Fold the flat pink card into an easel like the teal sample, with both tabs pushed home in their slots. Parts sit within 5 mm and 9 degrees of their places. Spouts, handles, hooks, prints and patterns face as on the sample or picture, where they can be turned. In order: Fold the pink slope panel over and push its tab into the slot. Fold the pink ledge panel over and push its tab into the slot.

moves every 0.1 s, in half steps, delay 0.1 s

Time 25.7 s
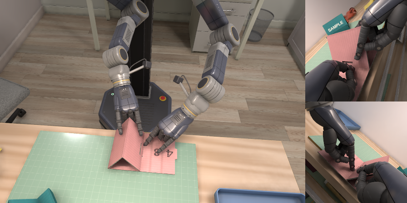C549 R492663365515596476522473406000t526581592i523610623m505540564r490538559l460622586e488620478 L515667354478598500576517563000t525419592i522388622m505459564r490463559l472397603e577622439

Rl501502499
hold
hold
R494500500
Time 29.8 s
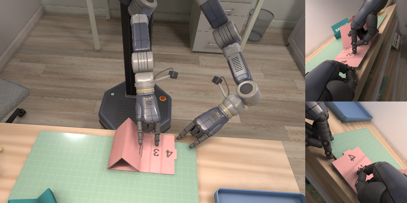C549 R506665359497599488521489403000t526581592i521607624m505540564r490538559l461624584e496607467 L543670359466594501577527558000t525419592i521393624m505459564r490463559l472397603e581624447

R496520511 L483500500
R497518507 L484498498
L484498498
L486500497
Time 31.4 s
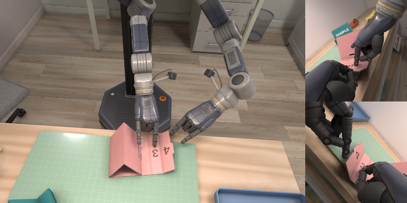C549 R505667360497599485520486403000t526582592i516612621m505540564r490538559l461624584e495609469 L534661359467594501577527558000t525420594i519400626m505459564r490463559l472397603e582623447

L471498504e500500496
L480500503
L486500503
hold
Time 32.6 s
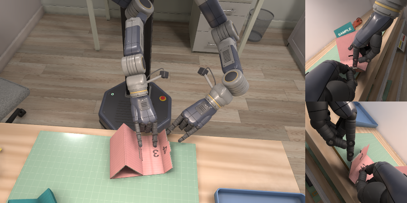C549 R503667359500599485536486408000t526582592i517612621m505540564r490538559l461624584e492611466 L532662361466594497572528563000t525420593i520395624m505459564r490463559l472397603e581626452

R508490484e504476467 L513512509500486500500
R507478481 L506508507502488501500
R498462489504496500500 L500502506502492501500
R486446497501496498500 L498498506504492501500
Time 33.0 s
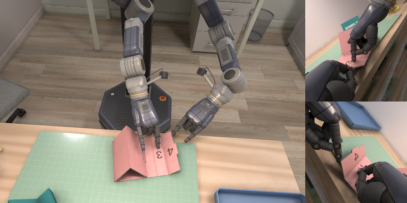C549 R505664355500599488539489409000t526581592i520608623m505540564r490538559l461624584e493608461 L535666362466594494564528571000t525419593i521394624m505459564r490463559l472397603e580629458

R477436500500496496500 L497496503507492503500
R470434499499494491500e508476486 L495496502509492504500
R465440497500492489500 L496496500511492504500
R460450498500492489500 L496496499510494506500
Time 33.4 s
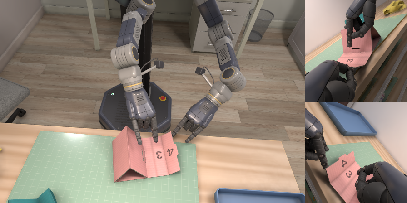C549 R500651354504599488542487410000t526581592i521607624m505540564r490538559l461624584e494604459 L535665363464593497559525577000t525419593i521393624m505459564r490463559l472397603e579630459

R450458496498490489500 L498496499512494507500
R441466492498490489500 L498496499512494507500
R441476492499490487500e483490455 L496498499512494507500
R445486492499490487500e481490454 L496498500512494507500e509490487
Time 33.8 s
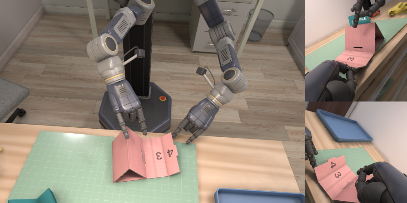C549 R490642353513598487547482414000t526581592i521607624m505540564r490538559l461624584e493602453 L534665362460591504554521581000t525419593i521393624m505459564r490463559l472397603e580629457

R452496492499490487500 L498496499510496506500
R456504492500492489500 L500496500509496505500
R462510494499494491500 L497496501509496505500
R468510494499494491500 L497498501507498503500
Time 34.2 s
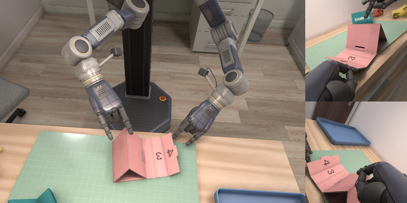C549 R480641351523596488551477417000t526581592i521607624m505540564r490538559l461624584e488601444 L534664362455589510550516585000t525419593i521393624m505459564r490463559l472397603e581627454

R476506495500496494500 L497498501
R484504498500498496500
R491502501 L499498502
hold
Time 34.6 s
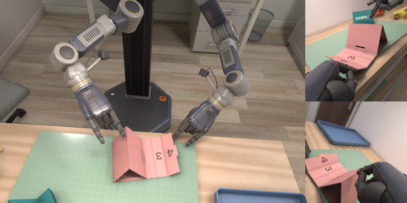C549 R475642349529595488553474419000t526581592i521607624m505540564r490538559l461624584e483602440 L533664362454588513549514586000t525419593i521393624m505459564r490463559l472397603e582626453

hold
R502502494500498500500 L503500499500498500500
R506508490500496500500 L505500498500496500500
R509514487500496500500 L506500496500496500500
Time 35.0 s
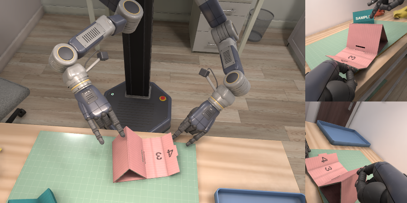C549 R475643349529595488553474420000t526581592i521607624m505540564r490538559l461624584e483602439 L534664362454588512549514586000t525419593i521393624m505459564r490463559l472397603e582626453

R509518487500496500500 L507500494500496500500
R504518495 L501500496
R497518503e495502496 L494498498
R493518506 L487496499
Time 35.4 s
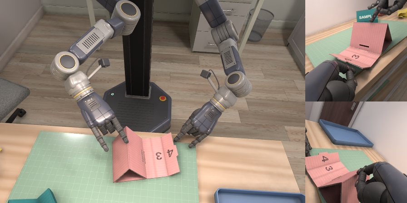C549 R477647346529595489556474421000t526581592i521607624m505540564r490538559l461624584e481603437 L535665360453588511547514587000t525419593i521393624m505459564r490463559l472397603e582626453

R493520508 L485492501
R495520507 L483482500
L481472499
L475468497
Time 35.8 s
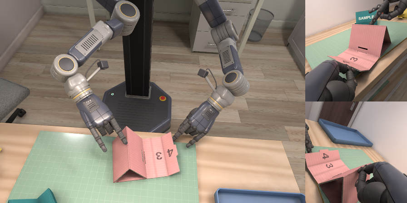C549 R476649347530595488555472421000t526582592i521612622m505540564r490538559l461624584e480604437 L532663360453588511546513588000t525419593i520394624m505459564r490463559l472397603e581626452

L469466497
L465466497499500502500
R500510504 L460470498
R500510504505498504500 L456476496e501490481
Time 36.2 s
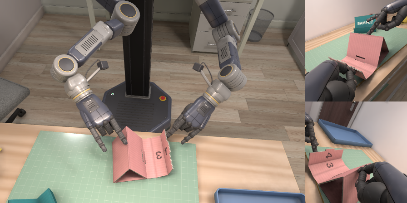C549 R476649346531594487555472421000t526582592i521612622m505540564r490538559l461624584e480604438 L526656359453587511546513588000t525419593i519395624m505459564r490463559l472397603e582625450

L455482495
L451488494
L450496496
L452506497
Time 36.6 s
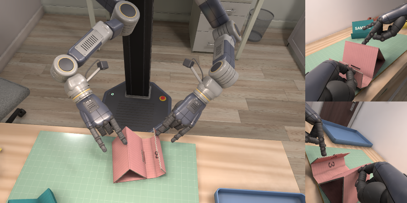C549 R476649346530594487555472421000t526582592i521612622m505540564r490538559l461624584e480604437 L517652358452587511546514588000t525419593i519395624m505459564r490463559l472397603e581623446

L456516496
L471524497
L489530502
L503530503501500498500
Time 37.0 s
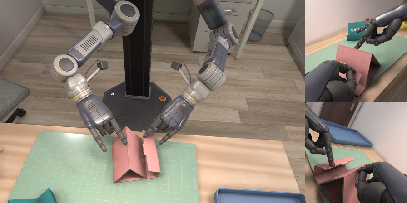C549 R476649347530594488555472421000t526582592i521612621m505540564r490538559l461624584e480604437 L509654357452587511546514588000t525419593i521393624m505459564r490463559l472397603e578625444

L510526502
L510522502
L507516503
L506510502
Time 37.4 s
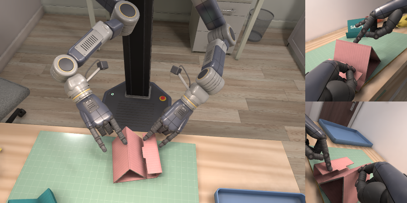C549 R476649347530594488555472421000t526582592i521612621m505540564r490538559l461624584e480604437 L510659357452587511546515587000t525419592i522391623m505459564r490463559l472397603e577626445

hold
hold
hold
L504504500504504501500
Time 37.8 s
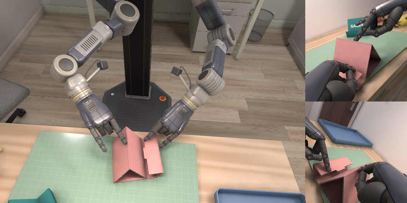C549 R476649347530594488555472421000t526582592i521612621m505540564r490538559l461624584e480604437 L510659357452587510546515587000t525419592i522391623m505459564r490463559l472397603e576627446

L505504498508508507500
L508506495510514513500
R503510503 L509506493513518516500
L507506492511518515500
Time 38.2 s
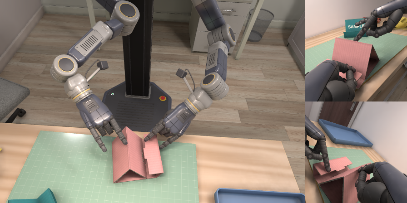C549 R476649347530594488555472421000t526582592i521612621m505540564r490538559l461624584e480604437 L511660357448584517551514585000t525419592i522392623m505459564r490463559l472397603e576625443

L507504494508518514500
L504504495504514506500
L501502496499510497500
L499504497494510489500e506484485
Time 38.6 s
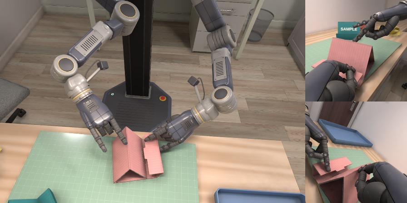C549 R476649346530594487555472421000t526582592i521612622m505540564r490538559l461624584e480604437 L512660356443577528559515579000t525419592i522392623m505459564r490463559l472397603e573622436

L499506497488510482500
L496506499486508482500
L496504499486506482500
L496504499487504484500l500496498
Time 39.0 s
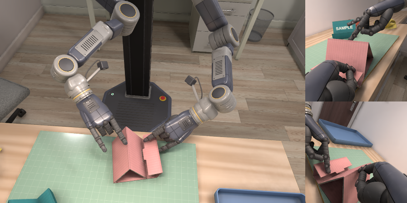C549 R476649346530594487555472421000t526582592i521612621m505540564r490538559l461624584e480604438 L512661355453584525566515574000t525419592i522391623m505459564r490463559l471399604e575620434

L496502499492504488500
hold
L497500501499502497500i499504501
hold
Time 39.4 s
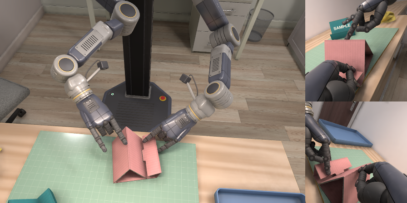C549 R476649346530594487555472421000t526582592i521612621m505540564r490538559l461624584e480604437 L512661354460589520568514572000t525419592i522391623m505459564r490463559l471399604e576620434

hold
Li499504502
hold
L498502499496502494500
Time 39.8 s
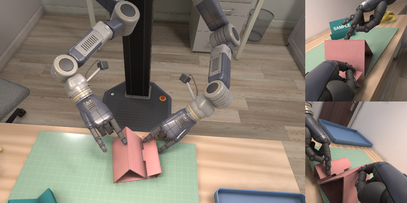C549 R476649346530594487555472421000t526582592i521612621m505540564r490538559l461624584e480604437 L512662354460590520568515572000t525418591i522391623m505459564r490463559l470399604e576620434

R504512506 L498502499491506490500
L498500499491506490500i499505502
L499500497491506490500
R505512504 L501502498491508490500
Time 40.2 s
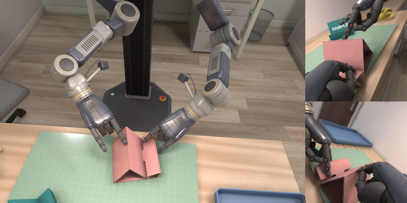C549 R476649347530594487555472421000t526582592i520612621m505540564r490538559l461624584e480604438 L512662354465592516571514569000t525419592i523390623m505459564r490463559l470399604e576620434

L501502498492508493500l502495497
L500502500496506494500
L500504500498504495500
hold
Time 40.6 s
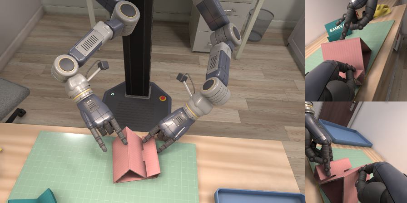C549 R476649347531594487555471421000t526582592i520612621m505540564r490538559l461624584e480604438 L513662353470595512574515566000t525419592i523390623m505459564r490463559l469400604e576619434

hold
R505512504 L498502499499504497500
R507512505 L496502499497508497500
R509514504 L493502497497510497500
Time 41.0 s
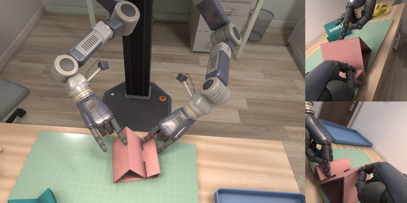C549 R476649347531594487555471421000t526582592i520612621m505540564r490538559l461624584e480604438 L513662353472595512575515564000t525419592i524390622m505459564r490463559l469400604e576619434

R509516504 L491502495496514494500
L488502493496516494500
R509516504 L485502494496516494500
L484504496498514495500i499504502l503490495
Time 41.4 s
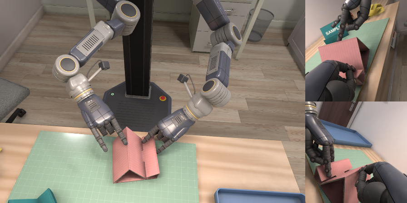C549 R476649347531594486554471421000t526582592i518612621m505540564r490538559l461624584e481604438 L513662352475596510580515559000t525419592i523390623m505459564r490463559l468403606e575618431

R509516505 L485504499499512497500
L487504501501510498500
hold
Ll502489494
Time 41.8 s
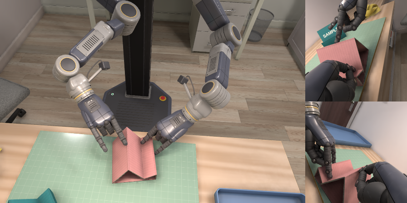C549 R476649346531594486554471421000t526582592i518612621m505540564r490538559l461624584e481604438 L513662351477597508582515555000t525419592i523391623m505459564r490463559l468404607e574617430

hold
L488502504503506499500
L486502508504496501500e504498501
R507516505 L484502513507484505500
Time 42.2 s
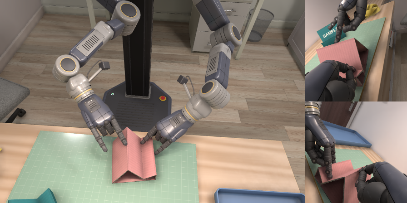C549 R476649346531594486554471421000t526582592i518612621m505540564r490538559l461624584e481604438 L513662351477597508582515555000t525419592i523391623m505459564r490463559l467404607e574617430

R504514506 L485502518509476505500
R502514505 L485500518509472505500i500504502l504491495
R502512505 L485500516506470507500l504494497
R502512505 L485498516506468507500i500502501l503498499
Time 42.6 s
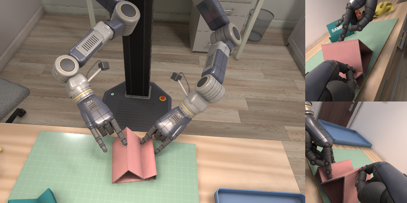C549 R476649346531594486554471421000t526582592i519613621m505540564r490538559l461624584e480604438 L510662353471595508569515570000t525419592i522393624m505459564r490463559l468397603e577620436

R500510504 L486496514508468507500i500501500l502501501
L487494512508468507500i499501500l501501501e502512522
R500508504505500504500 L492492510505474504500
R499504502 L497488507503482503500l501500500
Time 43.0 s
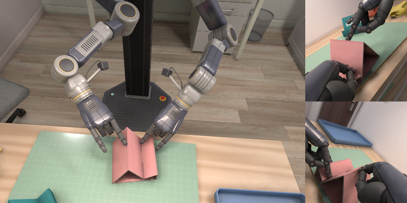C549 R476649346531594487555472421000t526582591i520613621m505540564r490538559l461624584e480604438 L507661356464593505549515586000t525420593i522395624m505459564r490463559l471396602e577625443

R501498498 L503484503502494501500
R502492494 L508482501499502497500
R504486491503500503500 L513478499498508495500
R504480491 L519476501498510495500
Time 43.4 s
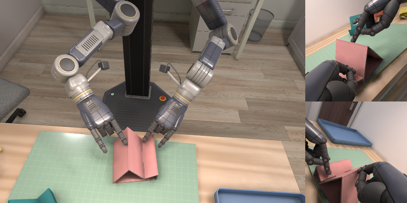C549 R476648345530595488555473421000t526582592i521609623m505540564r490538559l461624584e480603437 L508658356463593503543514589000t525420594i521395624m505459564r490463559l472396602e578625444

R502474494 L522474504496510494500
R498472499500502500500e505482493 L524474509496512494500
R492466503500502500500 L524474509496512494500
R486464508 L524476509498510495500
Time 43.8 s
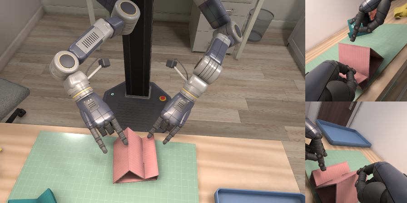C549 R477643343529595489554474420000t526581592i521607624m505540564r490538559l461624584e481601436 L513653357468595503550514585000t525420594i521395625m505459564r490463559l472396602e581622444

R484468507 L520480510498506495500
R487476506 L512486509499504497500
R490486505 L506492507
hold
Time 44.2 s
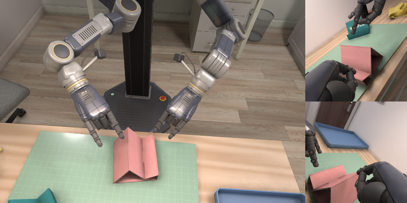C549 R474637344529595489554474420000t526581592i521607624m505540564r490538559l461624584e481598435 L518649358471596503555514582000t525420594i521395625m505459564r490463559l472396602e584620444

hold
R499500502
L497500501
R505506504500502500500 L494504498501500503500
R511514504 L491508495503500508500
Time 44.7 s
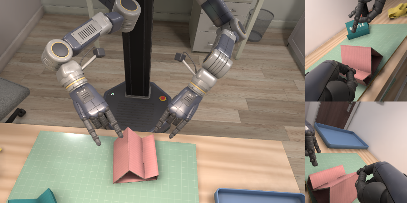C549 R474636345529595489554474420000t526581592i521607624m505540564r490538559l461624584e481598435 L518649358470595504555514582000t525420594i521395625m505459564r490463559l472396602e584620444

R516520504 L488512493508500514500
R518524503500502500500 L485516490511500517500e488500482
R512524502 L481520488512500518500
R505522504 L481522488511498515500
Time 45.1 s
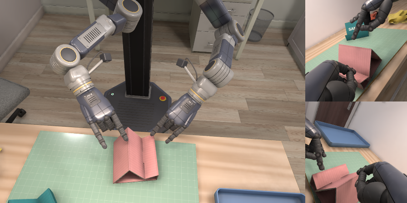C549 R478641345528595489553475419000t526581592i521607624m505540564r490538559l461624584e482600437 L515652356460591510554514583000t525420594i521395625m505459564r490463559l472396602e582620442

R500520504e499504502 L481520493506498511500
R499516502 L482518497503500508500
R497516501 L485516499
R496518505 L487516499
